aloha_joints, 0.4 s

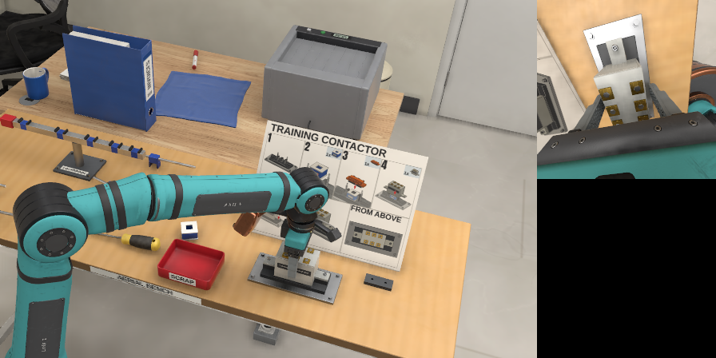R joints 41 6 98 0 76 -137, 553 -429 64, 0 0 -100, -99 -11 0, 76. Camera -531 -771 1230, 72 29 -63, 41 -91 6
[0.718, 0.105, 1.705, 0.001, 1.332, -2.397, 0.69]

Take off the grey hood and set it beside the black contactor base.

[0.716, 0.103, 1.711, -0.005, 1.324, -2.393, 0.33]
